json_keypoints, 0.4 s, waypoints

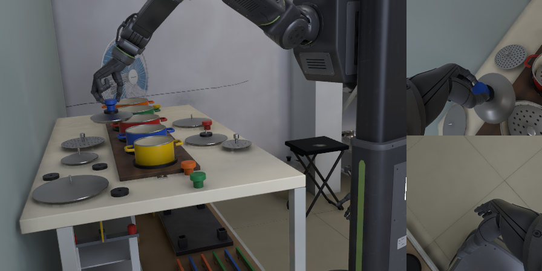R 276 -276 442, 27 72 -64, 10 -68 -73, 81, tips 13 -10 103, 18 89 104, 3 90 105, -11 90 102, -24 88 86. L 324 637 1019, 0 0 -100, -53 -85 0, 25, tips 26 -20 104, 19 -60 105, 4 -55 104, -8 -36 47, -18 -35 43. Base. Camera -790 994 1177, 84 -49 -24, -52 -85 -6
{"right": {"points": [243.6, -362.8, 517.9, 270.9, -241.8, 478.3, 280.6, -309.9, 404.9], "thumb": [12.5, -10.4, 103.3], "index": [17.7, 89.0, 104.3], "middle": [3.3, 89.7, 105.3], "ring": [-10.5, 89.9, 102.2], "little": [-23.7, 87.9, 85.7]}, "left": {"points": [324.6, 636.8, 1138.6, 312.3, 617.9, 1018.6, 336.1, 656.0, 1018.6], "thumb": [25.6, -20.1, 103.7], "index": [19.0, -59.9, 105.2], "middle": [3.7, -55.3, 104.4], "ring": [-8.4, -35.8, 47.2], "little": [-18.2, -35.1, 42.9]}, "base": [0.0, 0.0, 0.000]}

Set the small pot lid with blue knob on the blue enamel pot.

{"right": {"points": [243.5, -362.8, 518.0, 270.7, -241.9, 478.5, 280.4, -309.9, 405.0], "index": [17.8, 89.0, 104.3], "ring": [-10.6, 89.9, 102.2]}, "left": {"points": [306.7, 582.3, 1147.6, 297.8, 570.0, 1027.6, 314.8, 594.9, 1027.6], "thumb": [20.9, -43.3, 96.5], "index": [19.0, -45.9, 102.2], "middle": [5.1, -46.0, 99.8], "ring": [-8.6, -35.3, 46.8], "little": [-17.7, -34.3, 43.5]}, "base": [0.1, 0.0, 0.000]}
